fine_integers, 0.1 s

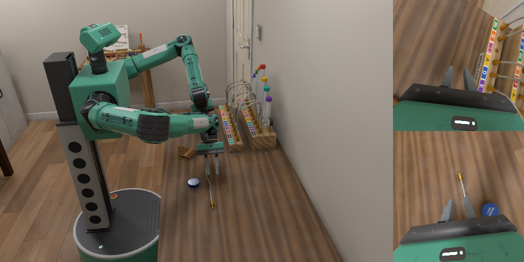R 533 -382 92, 1 -55 -83, -100 7 -6, 26. L 535 91 108, 13 51 -85, 97 12 22, 26. Base. Camera 455 -1505 921, 2 87 -49, 100 -5 -6
53282,-38217,9180,18155,-19847,6126,2554,53527,9077,10757,-18066,-21635,-7158,2613,0,0,0

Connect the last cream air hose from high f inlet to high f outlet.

52665,-41912,8338,18279,-18514,6509,2554,52534,2962,9423,-18152,-19695,-7028,2613,4,-16,-1
